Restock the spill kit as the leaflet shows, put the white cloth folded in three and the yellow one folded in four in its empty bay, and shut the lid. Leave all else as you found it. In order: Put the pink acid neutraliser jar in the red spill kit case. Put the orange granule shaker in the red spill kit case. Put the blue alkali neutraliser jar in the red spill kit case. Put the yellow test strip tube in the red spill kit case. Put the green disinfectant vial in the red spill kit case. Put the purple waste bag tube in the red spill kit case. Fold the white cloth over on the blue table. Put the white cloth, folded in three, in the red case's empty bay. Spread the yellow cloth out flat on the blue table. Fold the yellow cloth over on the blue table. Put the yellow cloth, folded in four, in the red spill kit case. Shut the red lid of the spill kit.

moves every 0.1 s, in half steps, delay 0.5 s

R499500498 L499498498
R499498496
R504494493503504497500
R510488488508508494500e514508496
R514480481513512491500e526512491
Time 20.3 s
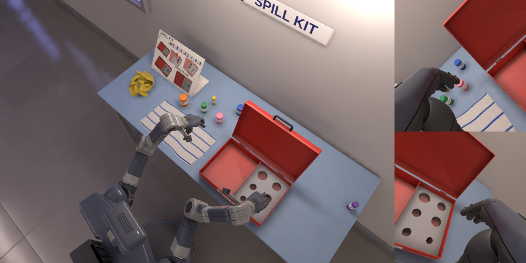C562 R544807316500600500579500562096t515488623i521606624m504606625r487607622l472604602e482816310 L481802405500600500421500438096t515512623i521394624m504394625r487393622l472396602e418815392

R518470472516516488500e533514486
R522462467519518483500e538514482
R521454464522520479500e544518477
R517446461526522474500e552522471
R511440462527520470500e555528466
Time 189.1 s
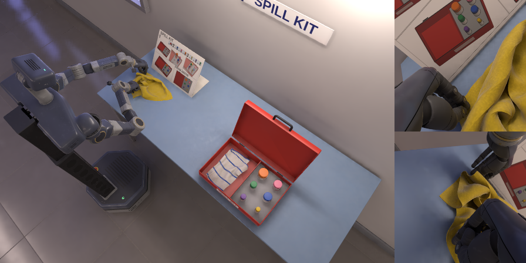C562 R366891534500600500537500593000t521544580i518545624m506544575r490540567l478539560e390845438 L383891577500600500416500446000t514455623i521451625m505451624r487453622l473451609e288832533

R494450461i500502500e515500483
R494460434i500499500e513516460
R528470446
R563476476
R552486492
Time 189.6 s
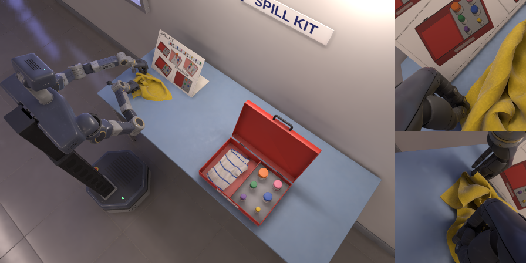C562 R365890534500600500537500593000t521544580i517549625m506544575r490540567l478539560e390845438 L383891577500600500416500446000t514455623i521452625m505451624r487453622l473451609e288832533

hold
hold
hold
R501500498
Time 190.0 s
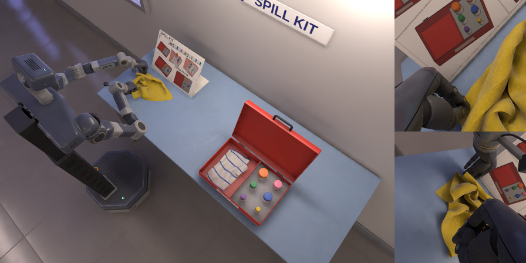C562 R369880524500600500538500593000t521544580i517548625m506544575r490540567l478539560e395847430 L383891577500600500416500446000t514455623i521452625m505451624r487453622l473451609e288832533

hold
hold
hold
R479518509500502500500
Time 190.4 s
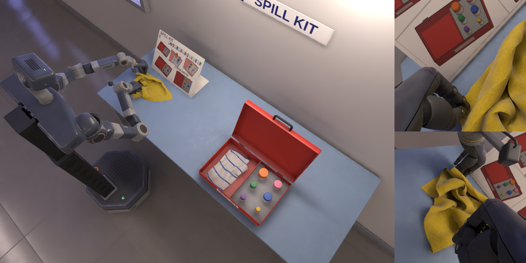C562 R374879523500600500537500593000t521544580i517548625m506544575r490540567l478539560e396847429 L383891577500600500416500446000t513455623i521452625m505451624r487453622l473451609e288832533

R460536518
R468546512
R489546503
R498538499
R501526498e501502498
R501512498
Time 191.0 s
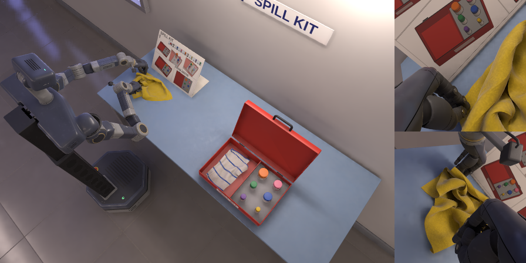C562 R372881524500600500538500592000t521544580i517548625m506544575r490540567l478539560e395847430 L383891577500600500416500446000t513455623i521452625m505451624r487453622l473451609e288832533

hold
hold
R507508469
R513508441
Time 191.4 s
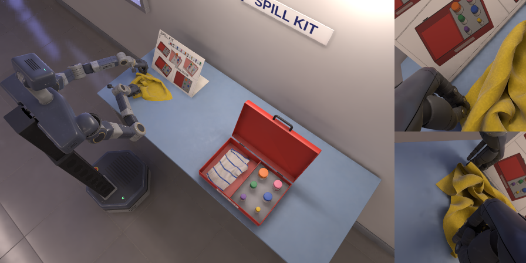C562 R368891526500600500538500592000t521544580i517548625m506544575r490540567l478539560e391849431 L383891577500600500416500446000t513455623i521452625m505451624r487453622l473451609e288832533

R518508430i500502501
R518508428
R518508430i499503501e483524429
R515508432e478520429
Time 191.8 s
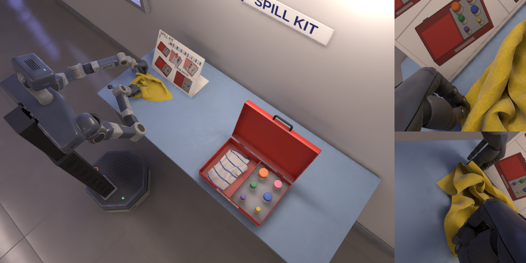C562 R368891526500600501538499592000t521544580i517547624m506544575r490540567l478539560e392849431 L383891577500600500416500446000t513455623i521452625m505451624r487453622l473451609e288832533

R516508430
R518510430
R517508432e466512430
R517508432e493498436
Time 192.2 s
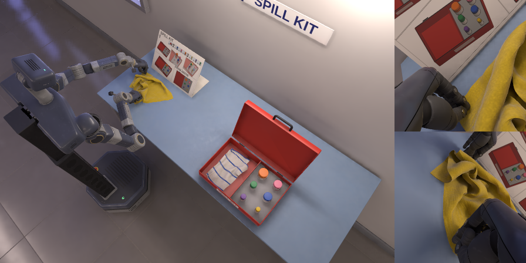C562 R372891512500600501538499592000t521544580i518547624m506544575r490540567l478539560e390855416 L383891577500600500416500446000t513455623i521452625m505451624r487453622l473451609e288832533

R517508432i500501500e522482436
R518508430e539470434
R518508430
R517508432i500499500
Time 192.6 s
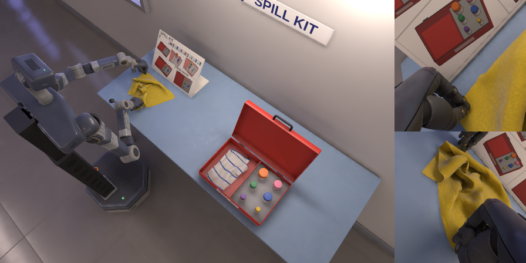C562 R375891498500600502538499592000t521544580i517549625m506544575r490540567l478539560e383860400 L383891577500600500416500446000t513455623i521452625m505451624r487453622l473451609e288832533

R514508444
R510508457
R508508463i500502500
R507508467
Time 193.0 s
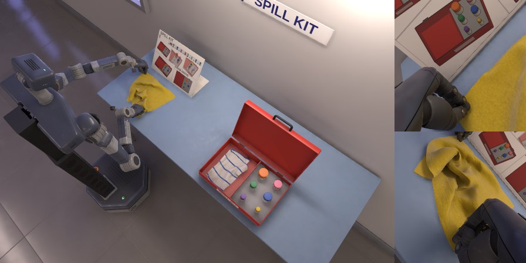C562 R379891484500600501538499592000t521544580i517548624m506544575r490540567l478539560e386856385 L383891577500600500416500446000t513455623i521452625m505451624r487453622l473451609e288832533

R505506476i499503501
hold
R502506494
Ri499504501
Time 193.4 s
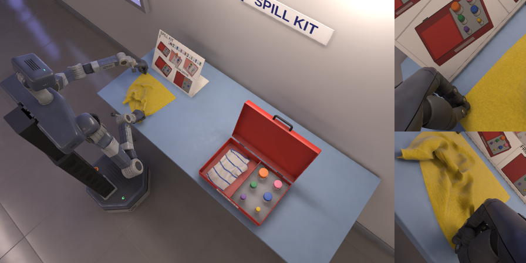C562 R381891474500600501538499592000t521544580i517546624m506544575r490540567l478539560e392849374 L383891577500600500416500446000t513455623i521452625m505451624r487453622l473451609e288832533

hold
L497496497
Ri499505501 L497468497e493486510
L492438491e483478516
L474436468e460492509
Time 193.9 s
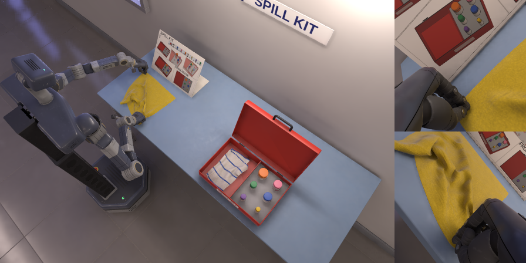C562 R382891470500600501538499592000t521544580i517547624m506544575r490540567l478539560e394846370 L383891577500600500416500446000t513455623i521452625m505451624r487453622l473451609e288832533

L454452443
Ri499506502 L439470429t506471484i497519491m500508496r500498500l500499500
Ri499506502 L435482423t504479489i499512494m499505497r500496500l500496500
Ri499507502 L433488421t502489495i500506497m499502499e432530468
L432490418t501499499i498500500m499500500e433526464
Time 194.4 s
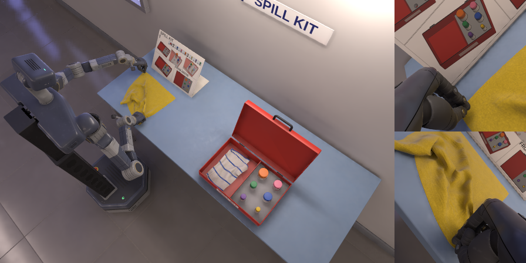C562 R382891470500600501538500592000t521544580i518546624m506544575r490540567l478539560e394845370 L382884576500600500416500446000t513455623i521452625m505451625r487453622l473451609e286830535

L432490418t499507502i497495502m500499501e437528457
L434490419t500506501i499497501e441528452
L434490419t500505501e444524447
Ri498507502 L440490427e450520450
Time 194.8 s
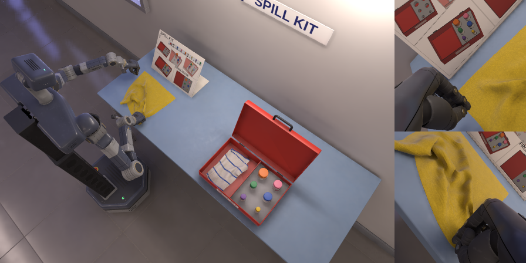C562 R382891470500600501538500592000t521544580i517547624m506544575r490540567l478539560e394846370 L368876560500600501416501446000t514451621i525456624m504451625r487451622l473449609e267837530

L464492457t500504501i501497501
L488498484
Li501496501m500499500
Lt500504500
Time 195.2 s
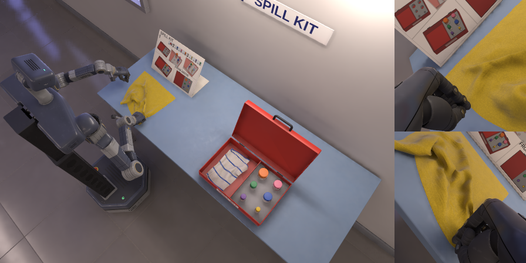C562 R382891470500600501538500592000t521544580i517547624m506544575r490540567l478539560e394846370 L355874544501600501416501446000t513453621i522451625m503449626r487449622l473447609e256842522

Li501496501
Ri498507502
L502502478t500504501i502495502
L505508447500504500500
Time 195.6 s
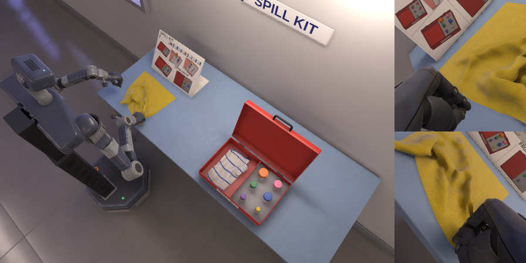C562 R382891470500600501538500592000t521544580i517548625m506544575r490540567l478539560e394846370 L346872534500600500416501446000t512454621i523452625m503450626r487449622l473447609e249845515

Ri498508502 L504510426500508500500
L503512422500508500500t501494498i500502499m500502499
L506512421500508500500t503481492i498510495m500506497
L507510423500508500500t504471485i497516492m501510495
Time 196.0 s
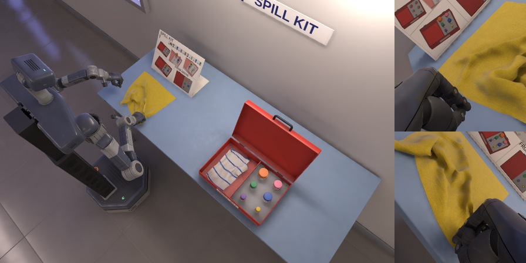C562 R382891470500600501538500592000t521544580i517547624m506544575r490540567l478539560e394846370 L346873534500600500416500446000t512456620i522453624m503448626r487449622l473447609e249845515

L504508443t504477488i496510494m501508495
L501504475t503487494i500504498m502506497
L499500496t503496498i504499501m503505498
Lt501505501i503495502m502503499
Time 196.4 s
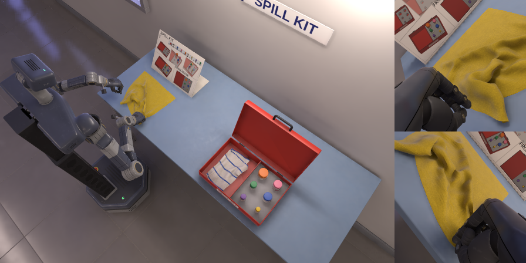C562 R382891470500600501538500592000t521544580i517548625m506544575r490540567l478539560e394846370 L347875520500600500414500450000t512458621i524451625m503449626r487449622l473447609e250848510

Lt499506501i502494502m501502499
Lt501507501i502487504m500501500
Lt524494497i505464505m499485505r499492503l499499500
Lt541479486i508438497m496448506r496466505l494487502
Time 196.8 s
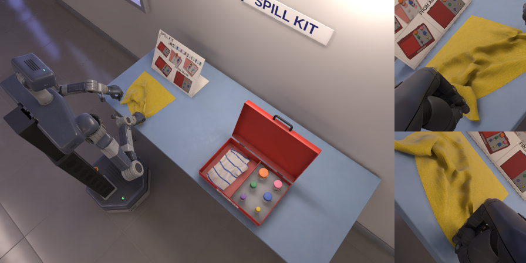C562 R382891470500600501538500592000t521544580i517548625m506544575r490540567l478539560e394846370 L348877509500600500412500453000t511451619i520456623m501447626r487449622l473447609e251850508

Lt543463471i505421475m500420491r495436496l485463498
Lt523456462i502438471m502423476r497423477l486445486
Lt502462466i499463474m505450471r499443472l493450478
Lt496477479i497490491m503484488r501478486l500473484
